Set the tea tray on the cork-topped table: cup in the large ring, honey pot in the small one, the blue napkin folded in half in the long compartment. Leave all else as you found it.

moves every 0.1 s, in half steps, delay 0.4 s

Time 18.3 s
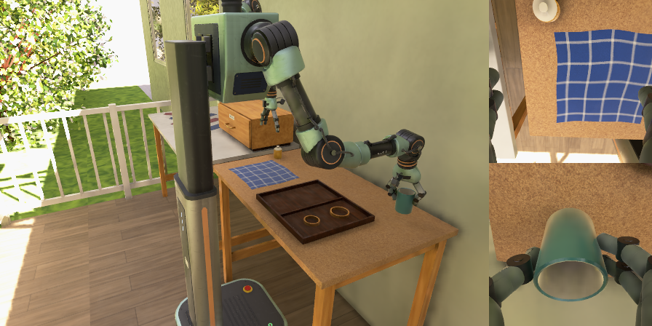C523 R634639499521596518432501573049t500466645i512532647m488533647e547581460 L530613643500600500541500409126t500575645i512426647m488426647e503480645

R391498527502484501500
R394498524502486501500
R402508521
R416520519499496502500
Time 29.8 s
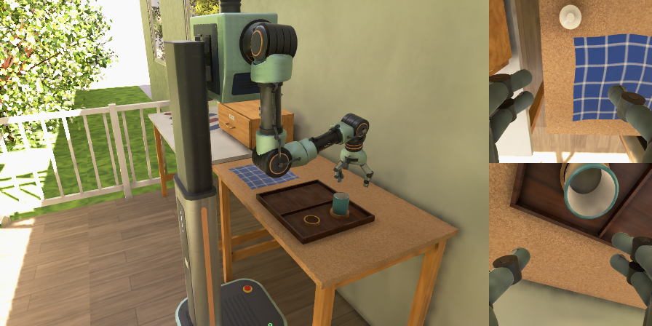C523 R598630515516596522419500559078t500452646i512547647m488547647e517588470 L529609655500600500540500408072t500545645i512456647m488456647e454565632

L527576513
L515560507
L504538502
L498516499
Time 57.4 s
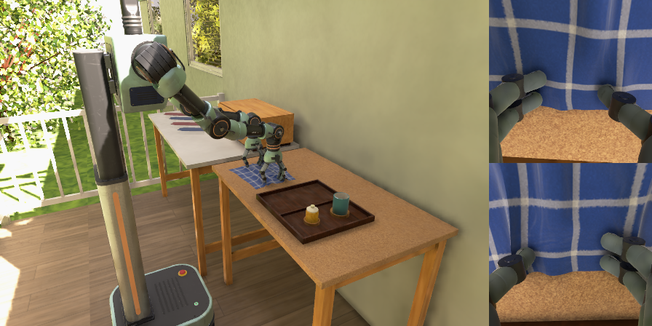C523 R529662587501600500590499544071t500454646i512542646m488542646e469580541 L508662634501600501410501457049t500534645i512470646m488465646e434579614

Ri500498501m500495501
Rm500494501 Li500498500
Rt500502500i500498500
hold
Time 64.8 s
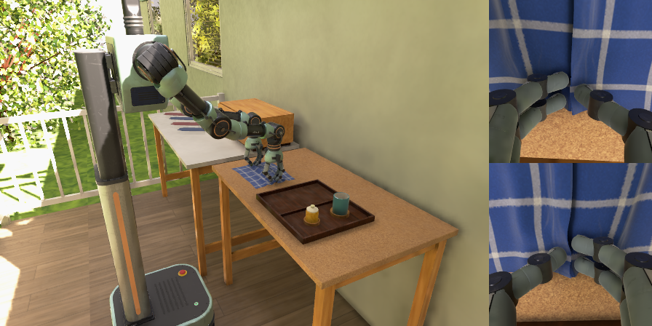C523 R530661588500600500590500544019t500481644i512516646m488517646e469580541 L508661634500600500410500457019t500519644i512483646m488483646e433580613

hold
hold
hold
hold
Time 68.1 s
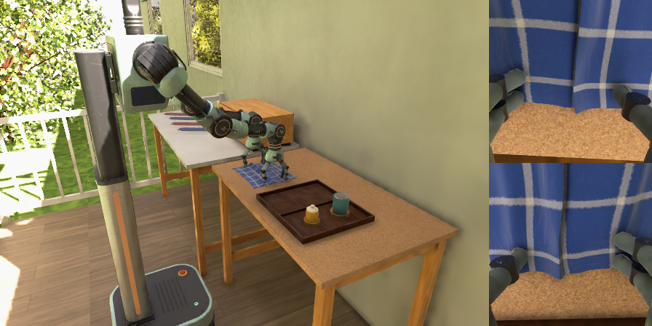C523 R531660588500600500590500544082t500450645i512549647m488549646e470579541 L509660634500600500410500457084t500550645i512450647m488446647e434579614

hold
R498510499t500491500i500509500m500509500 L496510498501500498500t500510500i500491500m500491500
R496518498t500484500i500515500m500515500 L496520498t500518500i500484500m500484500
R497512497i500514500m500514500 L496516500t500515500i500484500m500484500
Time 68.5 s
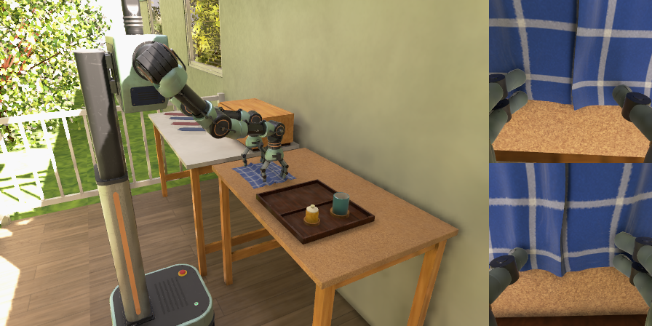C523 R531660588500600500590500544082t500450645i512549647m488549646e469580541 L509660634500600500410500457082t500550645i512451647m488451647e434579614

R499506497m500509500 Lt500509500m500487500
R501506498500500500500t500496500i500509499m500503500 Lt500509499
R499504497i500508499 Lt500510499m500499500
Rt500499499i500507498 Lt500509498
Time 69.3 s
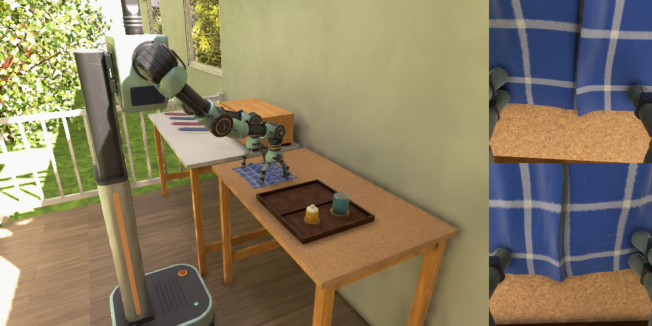C523 R531662588500600501590499544115t500433645i512566647m488565646e471578541 L510662634501600500410501457116t500566646i512433647m488432647e436578615

hold
Lt500502499
Rt500502501i500499500m500499501 Lm500502500
Rt500503501 Lt500501500
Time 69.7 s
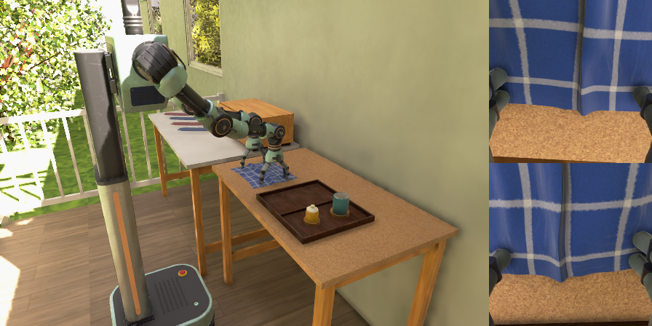C523 R531662588501600500590499544115t500433645i512566646m488565646e471579541 L509662634501600501410501457121t500570645i512433647m488432647e435578615

Rm500498501 Lt500500501
Rt500503501 Lt500499501
Rt500505501i500495500m500495500 L495502497t500495501i500504500m500506500
R497494497t500513501i500488500m500488500 L495494497t500487501i500512500m500513500
R497486497i500488500m500488500 L496486498i500512500m500513500
R498482499t500509500i500488500m500488500 L498482499t500490500i500512500m500513500
R499486502t500504499i500488500m500488500 L496486498t500494500i500512500m500513501
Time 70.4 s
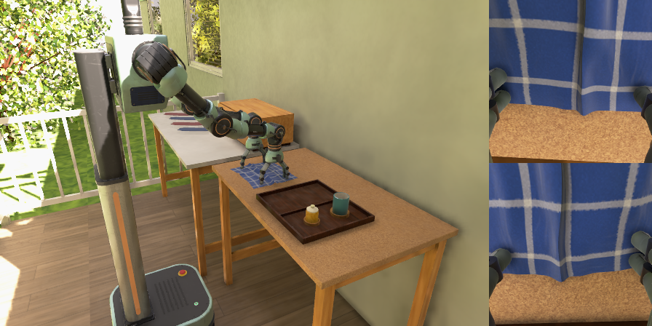C523 R531662588501600500590499544113t500434645i512563647m488565647e471579541 L509662634500600500410501457119t500570645i512433647m488434646e435578615

Rt500503499i500488500m500488500 Lt500495499i500512500m500513500
R502496501t500505500i500488500m500488500 Lt500494500i500512500m500512500
Rt500508500i500488500m500488500 Lt500492500i500512500m500512500
R501498498t500510500i500488500m500488500 Lt500491500i500512500m500512500
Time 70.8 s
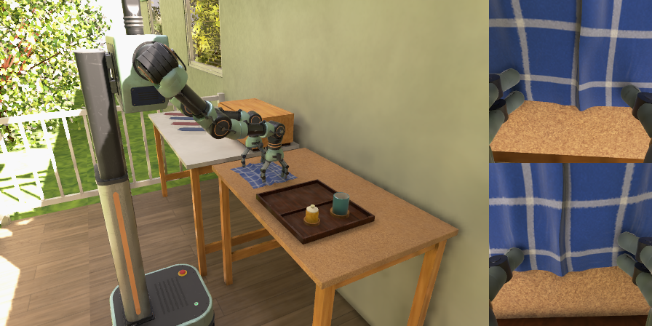C523 R531660588501600500590499544088t500446646i512550646m488552647e469580541 L509660634501600500410501457093t500557646i512446647m488449646e434580614

Rt500510500i500488500m500488500 Lt500490500i500512500m500512500
R498496499t500509500i500495500m500490500 Lt500490500i500511500m500505500
R498496499t500512500i500495500m500495500 Lt500490500i500505500m500505500
Rt500512500i500497500m500496500 Lt500488500i500504500
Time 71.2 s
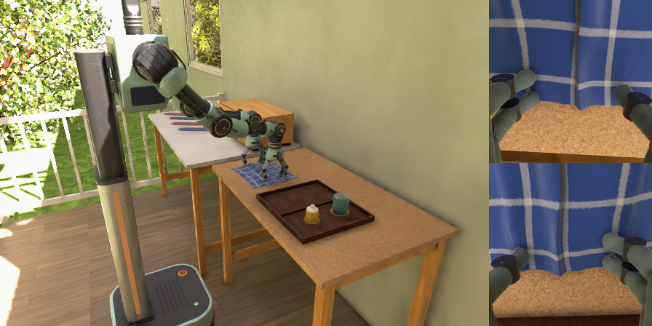C523 R532660588501600500590499544063t500454646i512534647m488535647e470579541 L509660634501600501410501457067t500548646i512463647m488465647e433580613

Rt500501500i500499500m500498500 Lt500488500
Rt500505499i500493499m500493499 Lt500495499i500506499m500505499
Rt500504500i500499500m500499500 Lt500497500i500501500m500501500
Rt500506499i500497499m500497499 Lt500496499i500503499m500503499
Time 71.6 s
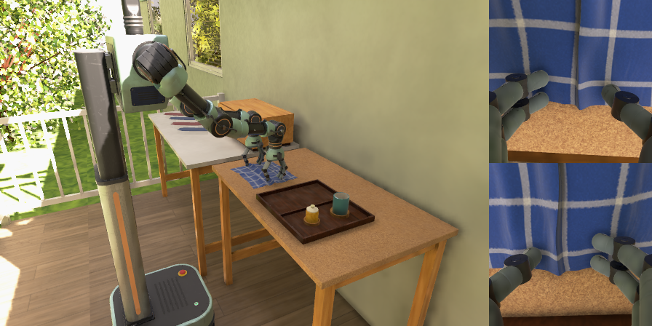C523 R532659589501600500590499544042t500468646i512527647m488527647e470579541 L509660634501600501410501457046t500536646i512472647m488473647e433580613

Rt500510497i500494498m500494498 Lt500491498i500505499m500505499
Rt500502500i500501500m500502500 Lt500499500i500499500m500499500
Rt500499501i500503501 Lm500497501
hold
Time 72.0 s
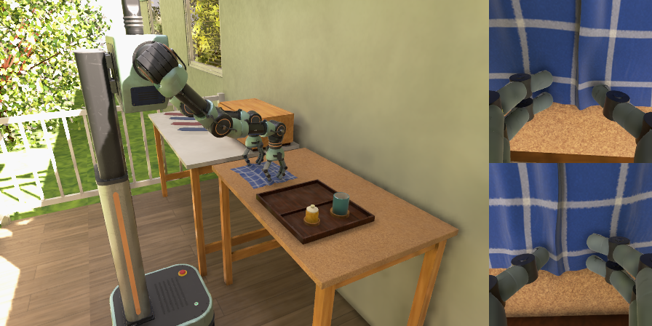C523 R532659589501600500590499544034t500472645i512524646m488523646e470579541 L509660634501600501410501457036t500528645i512475646m488475646e433580614

hold
hold
hold
hold
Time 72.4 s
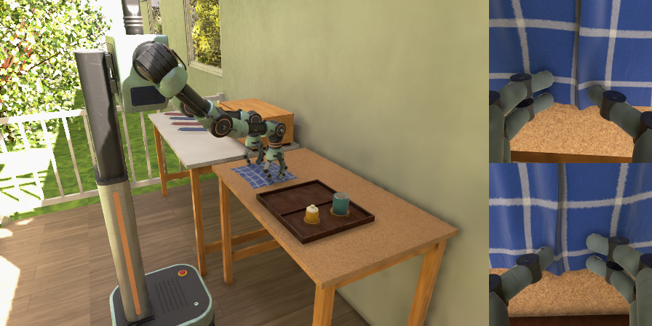C523 R532659589501600500590499544033t500474645i512525646m488524646e470579541 L509660634501600501410501457035t500527645i512475646m488474647e433580614

hold
R496504498 L500502500
R496510498 L500508500
R498510499 L500510500
R498506499500500500500 L498508499
R497506497 L498504499
R497506497 L496504498
L496506498
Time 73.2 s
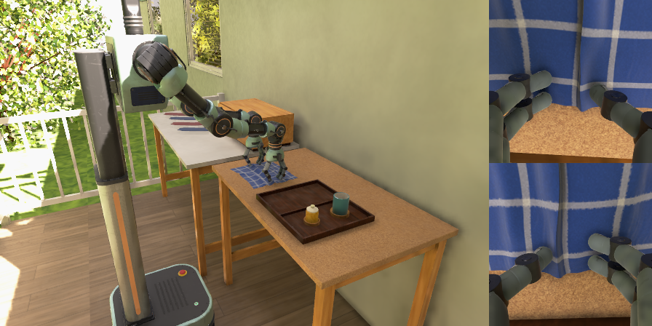C523 R532661589501600500590499544034t500474645i512525646m488525646e471578542 L509661634501600501410501457036t500527645i512475646m488474647e435579614

hold
Rm500501501
hold
Rt500503501i500497501m500497501 Lt500497500i500503500m500503500
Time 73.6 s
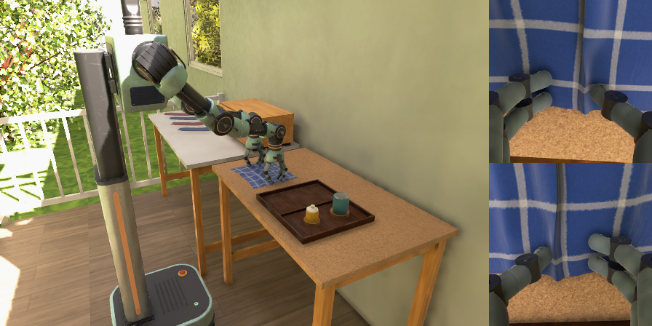C523 R532662589501600500590499544034t500474645i512525646m488525646e472577542 L509662634501600501410501457036t500527645i512475646m488474646e435578615

Rt500511500i500489500m500490500 Lt500489500i500511500m500511500
R497508497499500502500t500503499i500498499m500498499 L496506498499500502500
Rt500508497i500494498m500493498 Lt500497500i500501500m500502500
Rt500509497i500493498m500491498 Lt500493498i500502499m500505499
Lt500490497i500505498m500507498
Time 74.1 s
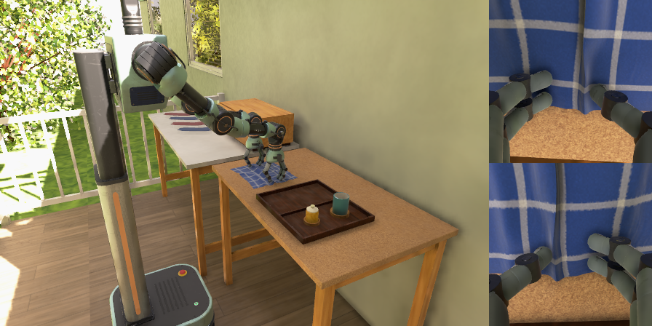C523 R532661589501600501590499544030t500476646i512523647m488523647e472577542 L509662634501600501410501457033t500527646i512478646m488476647e436578615

Lt500489497i500507498m500508498
Ri500497500m500492499
Rt500502500i500498500 Lt500496499
Ri500498500m500492499 L491504496i500502500m500506499
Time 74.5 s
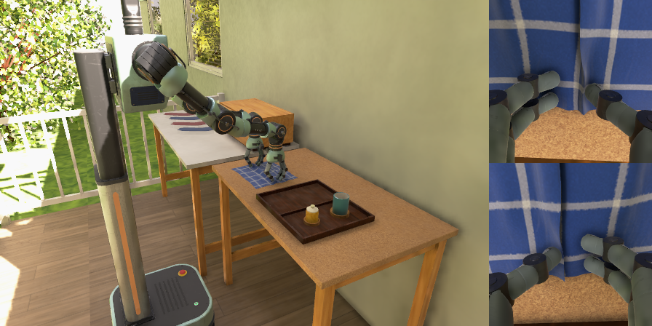C523 R533662589501600501590499544014t500486643i512515645m488519646e473576542 L510662634500600500410500457020t500520645i512484645m488482646e436577616

Rt500502500i500498500 Li500502500
Ri500498500m500493499 Lt500499500
Rt500502500i500498500m500493499 Lt500498500i500502500m500505499
R489504495
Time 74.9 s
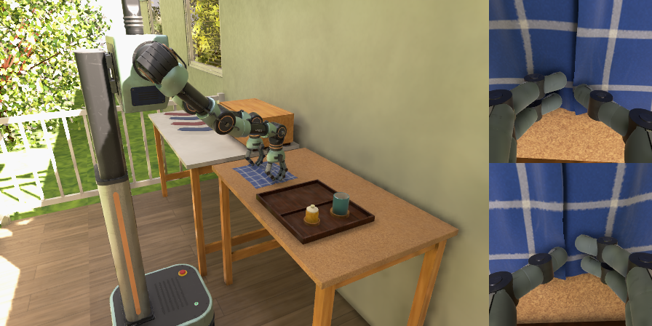C523 R533662589501600501590499544009t500489643i512512645m488517646e473576542 L510662635501600501410501457008t500512643i512488644m488485645e436577615

R489498495t500498500i500502500m500497499 L493496497t500503501i500497501m500501500
R491490496t500487502i500512501m500508500 L493488497t500512502i500488502m500491502
R495486497t500479503i500519502m500517502 L495484497t500520503i500480502m500482502
R496486498t500481502i500518501m500517501 L496486498t500518502i500482502m500482502
Rm500511501
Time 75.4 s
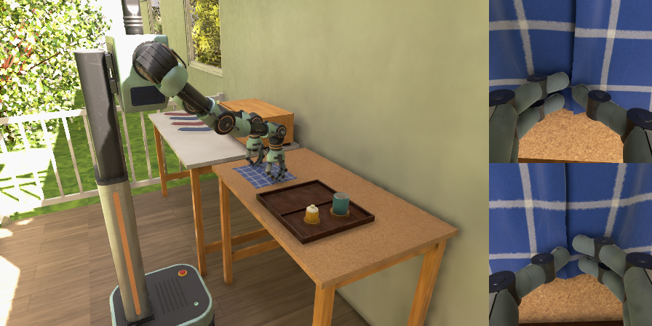C523 R533662589501600500590499544004t500491643i512510645m488513645e472577542 L510662635500600501410501457004t500510643i512491644m488488645e436578615

Li500495500m500495500
Ri500502500
hold
hold
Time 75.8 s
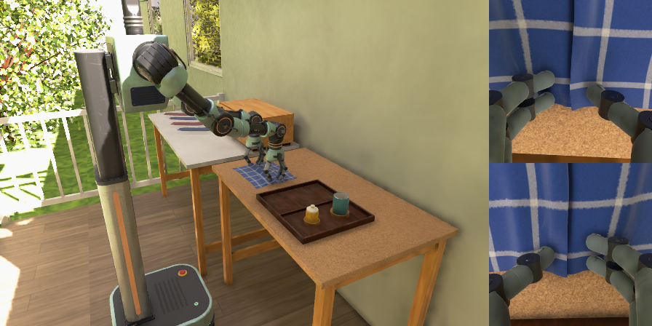C523 R532660589500600500590500544036t500473645i512525646m488526647e471578542 L509660634500600500410500457036t500527645i512474647m488474647e435579614

R499502497 L498504499
R499508497 L500510500
R500510500 L499510502
R498508499 L497508501
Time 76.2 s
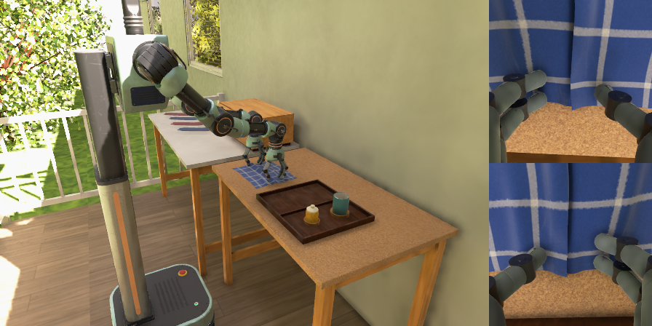C523 R532660589500600500590500544045t500468645i512531646m488530647e471578542 L509660634500600500410500457045t500532646i512470647m488469647e435579614

Rm500502500 Li500499500
R496504498500500500500
Li500499500m500499500
Rm500503501
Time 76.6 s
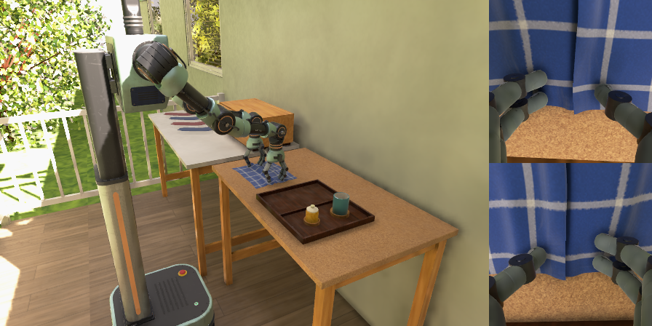C523 R532662589500600500590500544045t500468645i512530646m488529646e473576542 L510662634500600500410500457045t500532646i512470646m488470646e436577616

Rt500504501i500497501m500498501 Lt500496500i500503500m500503500
Ri500496501m500496501 Lt500495500i500504500m500504500
R496506498t500505500i500496500 L498506499
Rt500501500i500494500m500495500 Lt500499500i500504500m500504500
Rt500501499m500494499 Li500504500m500504500
Rt500502500i500498500m500497500 Li500504500m500504500
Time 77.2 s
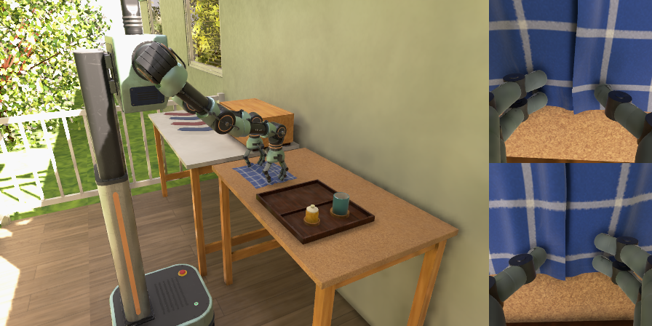C523 R532662589501600500590499544044t500468646i512530647m488529647e473576542 L510662634500600500410500457044t500532646i512470646m488470646e437577616

Rt500506499i500499499m500496499 Lt500499499i500504500m500505500
Rt500509498i500497499m500495499
Lt500499500
Li500500501m500500501
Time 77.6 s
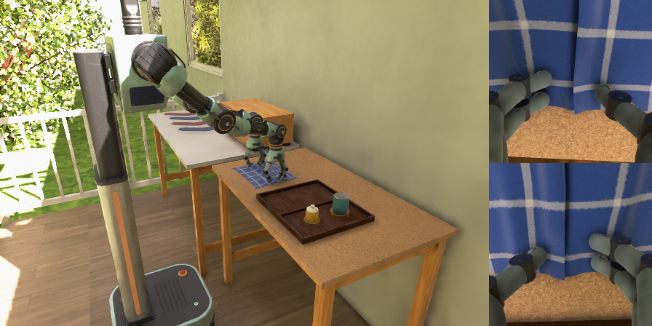C523 R533661589501600500590499544042t500467646i512525647m488527647e474576542 L510662635500600500410500457042t500533646i512475646m488472646e437576616

Rt500504500i500498500m500495500 Lt500496500i500502500m500502500
Ri500498500m500495500 Lt500494499i500503499m500504499
Rt500502500 Lt500493499i500504499
Rt500503499i500498499m500494499 L492506498
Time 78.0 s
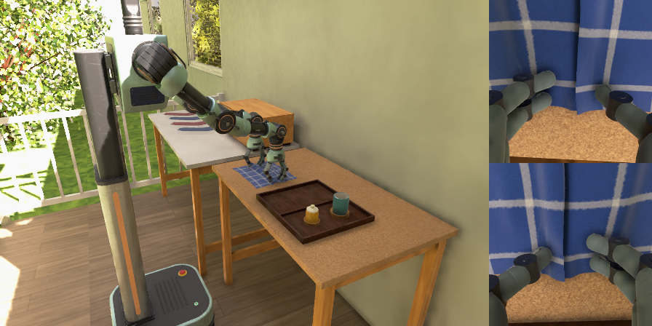C523 R533662589501600500590499544033t500474644i512523646m488526646e474576542 L510662635501600501410501457039t500533645i512478646m488474646e437576616

Rm500493499
Rt500502500i500498500 Lt500495499i500502500m500504500
hold
Lm500505500
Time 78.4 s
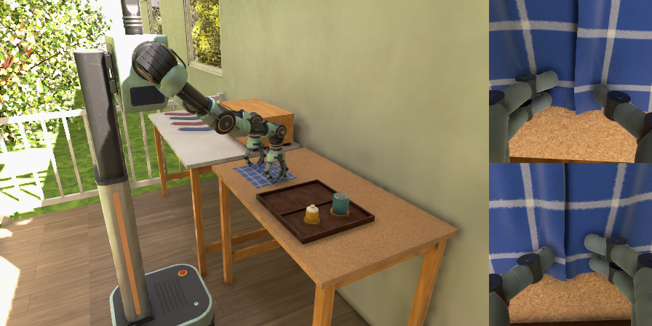C523 R533662589501600500590499544030t500477644i512521646m488526646e473576542 L510662635500600501410500457035t500530645i512481646m488475646e437576616

Rt500501500i500499500m500493499 Lt500497500i500502500
Rt500502500i500499500 L491504496500498500500t500497500m500504500
Li500502500m500505500
Ri500499500m500493499
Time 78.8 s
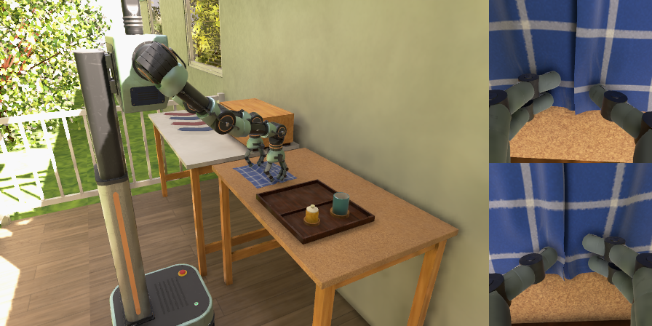C523 R533662589502600501590498544026t500479644i512519646m488525646e473576542 L510662635500600501410501457029t500526644i512483646m488476646e437576616

Lt500498500i500502500m500506499
Rm500495500 L492506498m500506499
Rm500495500
R491506496500500500500t500501500i500499500m500494500 L490506498500500500500t500498500i500501500
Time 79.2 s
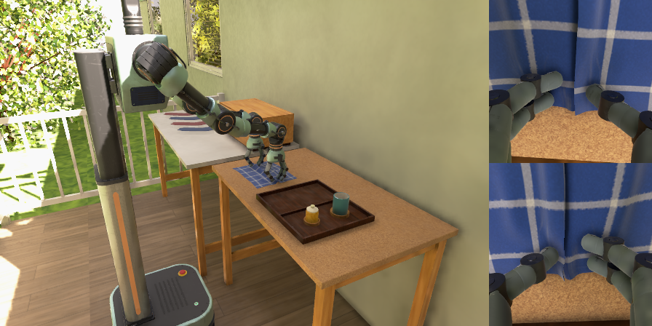C523 R533662589501600500590499544023t500480644i512518646m488523646e473576542 L510662635501600501410502456025t500523644i512485646m488477646e436577615

Rt500502500i500498500 L490506498501500498500i500501500m500506500
R489506495500500500500m500494499 Lt500498500
Rm500493499 Lt500498500i500502500m500504500
Rt500502500i500498500m500492499 Lm500505499
Li500502500
